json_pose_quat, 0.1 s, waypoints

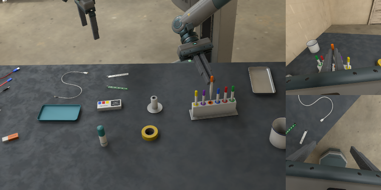R 684 91 163, 0 0 -100, 0 -100 0, 128. L 460 690 168, 17 91 -37, 98 -18 0, 8. Camera 1103 1466 1046, -31 -66 -68, -86 49 -9
{"right": {"position": [0.684, 0.091, 0.163], "rotation": [0.001, 1.000, 0.000, -0.001], "gripper": 0.128}, "left": {"position": [0.460, 0.690, 0.168], "rotation": [0.358, -0.635, -0.531, -0.431], "gripper": 0.008}}

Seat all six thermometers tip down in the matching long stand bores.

{"right": {"position": [0.684, 0.091, 0.164], "rotation": [0.000, 1.000, 0.000, 0.000]}, "left": {"position": [0.460, 0.688, 0.132], "rotation": [0.356, -0.634, -0.535, -0.431], "gripper": 0.000}}
